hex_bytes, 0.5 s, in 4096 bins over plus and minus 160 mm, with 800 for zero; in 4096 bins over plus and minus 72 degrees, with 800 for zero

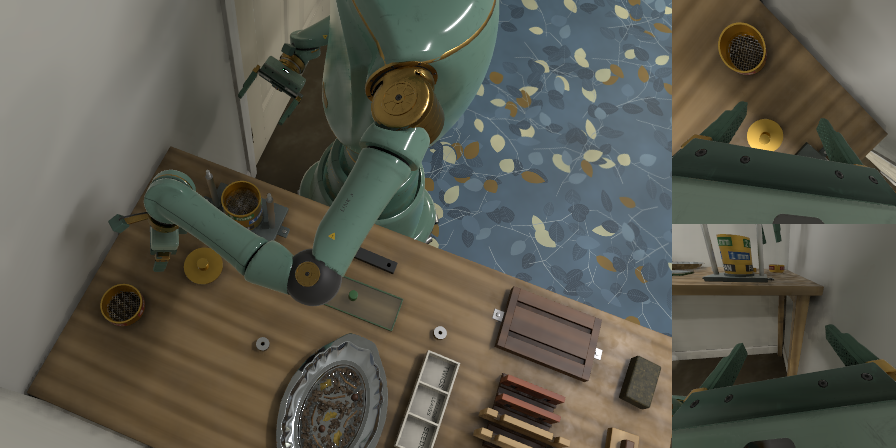R -110 1315 873, -50 13 -86, -85 -26 46, 110. L -290 1162 443, -29 96 -4, -13 0 99, 98. Base. Camera 2083, 5 92 39, 100 -6 0

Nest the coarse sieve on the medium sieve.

8008008008008008000008008008008008008001BF8A78377C2
